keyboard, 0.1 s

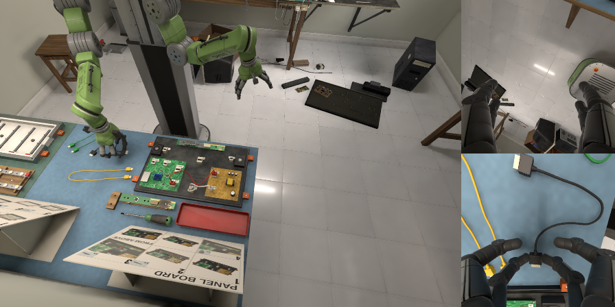R -480 788 538, 1 100 1, 13 -1 99, 44, tips 18 -30 130, 18 30 131, -18 11 144, -18 -22 147. L 108 650 777, 22 96 14, -95 25 -20, 126, tips 18 74 147, 18 -74 147, -18 -74 147, -18 74 147. Base. Camera 825, 1 83 55, 100 -1 0

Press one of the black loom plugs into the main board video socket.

R> f5 x1
